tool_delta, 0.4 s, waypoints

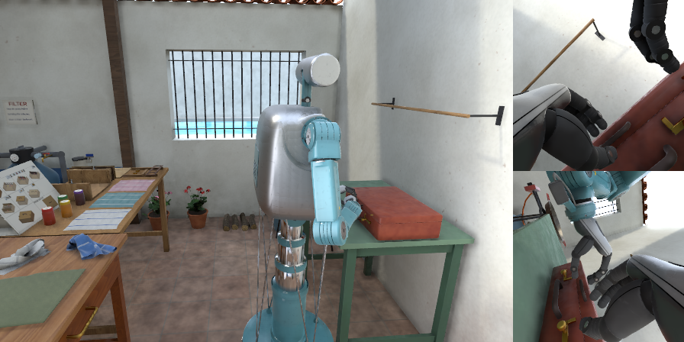R 464 563 1303, 56 66 50, -7 -56 82, 26, tips 15 27 124, 21 67 125, 4 67 125. L 487 568 1441, 79 61 5, -61 79 -3, 26, tips 15 -27 124, 21 -68 126, 4 -68 125. Base. Camera 682, 0 27 96, 100 0 0

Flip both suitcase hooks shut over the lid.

R500500500500500500499t500500500i500501501 L456508474501519552501t500500500i500500500m500500500 B500500500
